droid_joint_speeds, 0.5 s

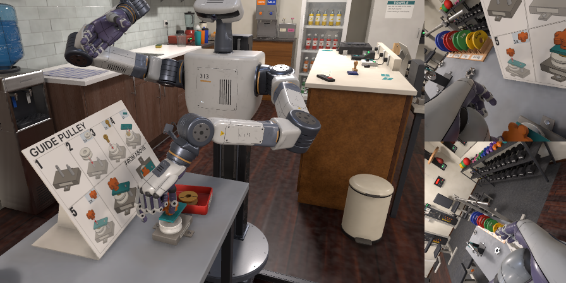R joints 115 51 -67 120 -116 92 -16, 537 -160 485, 76 62 -21, 52 -77 -38, 96, tips 15 -12 123, 21 106 124, 4 106 125, -13 107 122, -28 104 102. L joints 76 21 -68 72 65 -66 11, 694 41 93, 0 0 -100, -81 59 0, 35, tips 7 -12 124, 15 -80 125, 6 -44 74, -10 -41 66, -21 -39 59. Torso joints 617. Camera 1272 385 553, -87 -31 -39, -33 94 0

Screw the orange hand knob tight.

[0.00, -0.01, 0.00, 0.00, 0.00, 0.01, 0.00, 0.00, 0.000, 0.000, 0.000, 0.000, 0.000, 0.000, 0.000, 0.000, 0.000, 0.000, 0.000, 0.000, 0.000, 0.000, 0.000, -0.02, 0.01, -0.03, 0.17, -0.11, -0.05, 0.26, 0.70, 0.012, 0.004, 0.001, 0.000, 0.000, 0.000, 0.000, 0.000, 0.000, 0.000, 0.000, 0.000, 0.000, 0.000, 0.000, 0.000]
